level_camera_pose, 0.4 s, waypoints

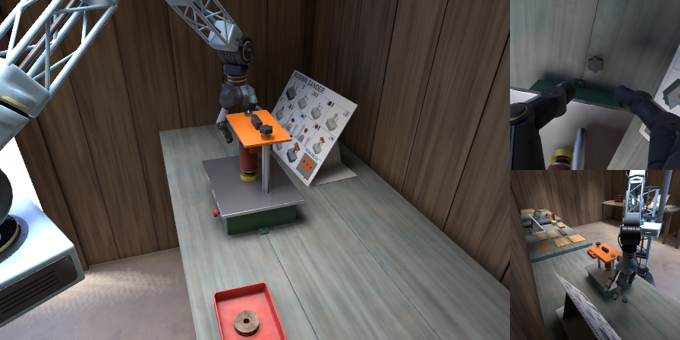R -58 524 1102, 1 100 -1, 89 0 46, 49, tips 0 -37 176, 30 125 157, 0 35 178, -30 125 157. Camera 663, 0 52 86, 100 1 0
R486631525501600499589500546049t500500500i500500500m500500500r500500500

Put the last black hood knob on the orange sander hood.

R486659526500600500585500553048r500499501
